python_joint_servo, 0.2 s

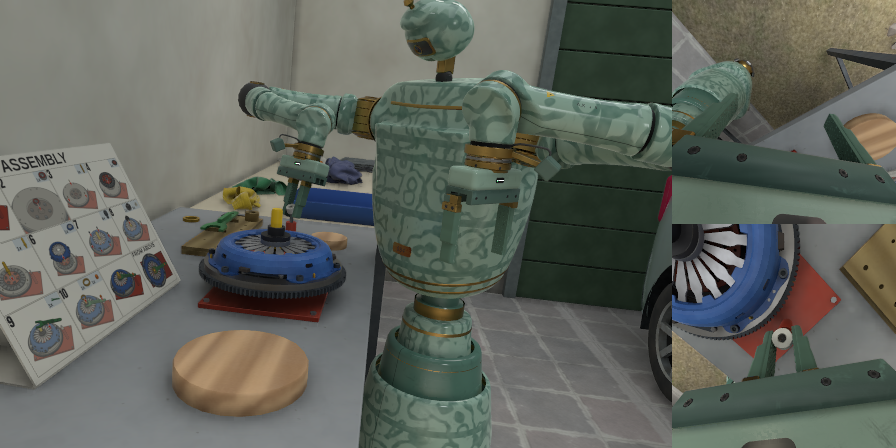R joints 106 46 -101 143 103 -98 114, 359 -161 130, 26 6 -96, 26 -97 1, 21. L joints 116 82 -99 124 136 -117 -7, 373 364 190, 1 1 -100, 100 3 1, 110. Torso joints 286. Base. Camera 996 839 386, -59 -77 -23, -80 59 9
right.servo_j([1.857, 0.810, -1.764, 2.500, 1.791, -1.713, 1.983])
right.gripper.move(0.021)
left.servo_j([2.027, 1.436, -1.720, 2.173, 2.368, -2.042, -0.114])
left.gripper.move(0.110)
torso.move(0.286)
base.move(0.000, 0.000, 0.000)

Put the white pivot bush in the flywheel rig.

right.servo_j([1.867, 0.805, -1.763, 2.475, 1.859, -1.708, 1.951])
right.gripper.move(0.018)
left.servo_j([2.028, 1.436, -1.719, 2.175, 2.369, -2.043, -0.112])
